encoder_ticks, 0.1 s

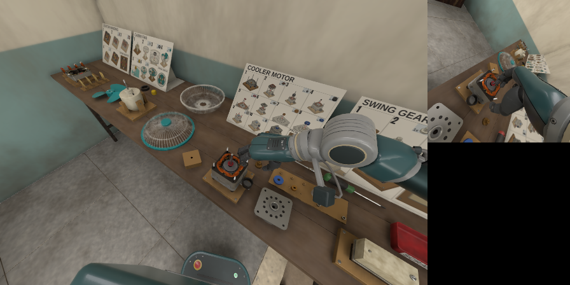R joints 70 64 -62 137 89 -59 -14, 381 -59 186, 22 7 -97, 13 99 10, 47, tips 15 16 124, 24 77 125, 6 78 125, -10 40 66, -22 39 60. Torso joints 642. Base. Camera 128 12 560, 63 13 -76, 20 -98 0
2847,2776,1344,3609,3064,1376,1888,47,15,16,124,24,77,125,6,78,125,-10,40,66,-22,39,60,642,0,0,2048

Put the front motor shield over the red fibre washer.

2825,2817,1354,3585,3206,1331,1610,47,15,16,124,24,76,125,6,77,125,-10,40,65,-21,39,60,642,0,0,2048
